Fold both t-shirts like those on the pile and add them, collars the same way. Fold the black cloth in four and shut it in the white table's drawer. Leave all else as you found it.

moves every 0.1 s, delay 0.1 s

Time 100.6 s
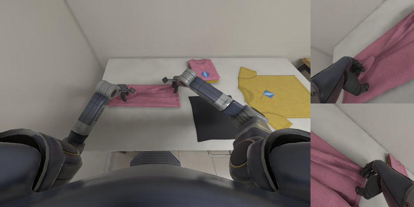C560 R532650360500600494499506600036t515522624i521572625m504572625r487573621l472574609e594605287 L449649342500600494501494400035t515479624i521428625m504428625r488427622l472425610e409624257 E500560

R500500488499500500500 L500500487
R499500488 L500500487499500500500
R499500488 L501500486
R500500488 L501500486
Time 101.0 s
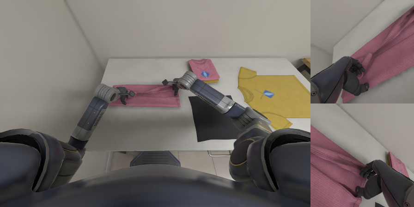C560 R532650355500600493499507600035t515522624i521572625m504572625r487573621l472575609e595606285 L450649337501600493501493400035t515479624i521428625m504428625r488427622l472425610e410626252 E500560

R500499488499500500500 L500499487499500500500
R500499488 L500499487
R500500489 L500500487
R500500489499500500500 L500500487499500500500
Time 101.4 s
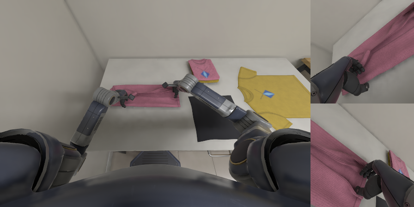C560 R532650350500600492499508600035t515522624i521572625m504572625r487573621l472575609e596607282 L450649331501600492501492400035t515479624i521428625m504428625r488427622l472425610e412628247 E500560

R499498488 L500498487
R500493489 L500494489
R500487491 L500489492
R500485492e504494503 L500486493
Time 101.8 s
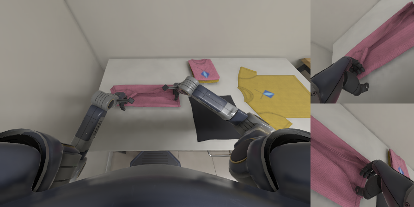C560 R532649346500600491499509600035t515522624i521572625m504572625r487573621l472575609e597608280 L450648326501600492501492400035t515479624i521428625m504428625r488427622l472425610e413628243 E500560

R500484491 L500486494
R500484490 L500486494
R500485491 L500487494
R500491495 L500491495
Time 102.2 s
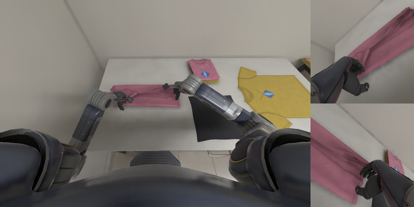C560 R532642342500600491499509600035t515522624i521572625m504572625r487573621l472575609e599606280 L450642324501600491501491400035t515479624i521428625m504428625r488427622l472425610e412628245 E500560

R500497498
hold
hold
hold
hold
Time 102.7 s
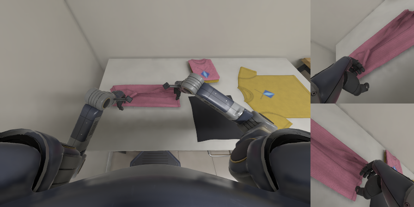C560 R532640341500600491499509600035t515522624i521572625m504572625r487573621l472575609e599606281 L450640323501600491501491400035t515479624i521428625m504428625r488427622l472425610e412627246 E500560

hold
R500500499500498500500 L501499507502507499500
R500500498500495500500 L502498514503515499500
R500500497501491500500 L502498516504518499500
R500501497501489500500 L502498517505518498500e485490506
